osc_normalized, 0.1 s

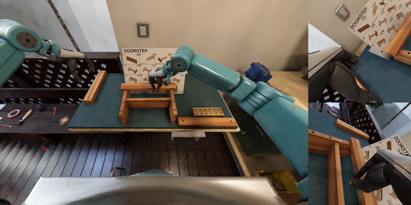R 511 -10 203, 0 0 -100, 64 77 0, 0, tips 15 38 125, 16 56 126, 6 44 64. L 535 332 277, 0 0 -100, -95 32 0, 72, tips 15 -3 124, 21 -90 125, 4 -90 125. Base. Head 0 52. Camera 114 0 583, 62 0 -78, 0 -100 0

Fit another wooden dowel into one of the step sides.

[0.031, 0.176, -0.008, 0.000, 0.000, 0.000, 1.00, 0.000, 0.000, 0.000, 0.000, 0.000, 0.000, 0.000, 0.000, 0.000, 0.000, 0.000, 0.000, 0.000, 0.000, 0.000, -0.50, 0.000, 0.000, 0.000, 0.000, 0.000, 0.000, 0.000, 0.000, 0.000, 0.000, 0.000, 0.000, 0.000, 0.000]
